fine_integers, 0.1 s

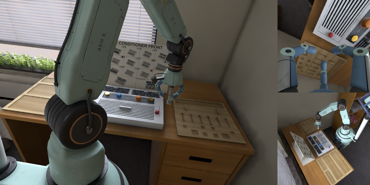R 299 -262 145, 0 0 -100, 100 0 0, 44, tips 0 -31 133, 26 15 133, -26 15 133. Base. Camera -325 -175 562, 84 7 -54, 13 -99 7
29931,-26178,14518,22214,22168,47,4387,0,-3052,13313,2569,1508,13254,-2566,1456,13269,0,0,0

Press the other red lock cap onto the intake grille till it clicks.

29488,-27628,15918,22213,22180,-3,4430,0,-3004,13241,2584,1539,13234,-2604,1466,13262,15,4,0
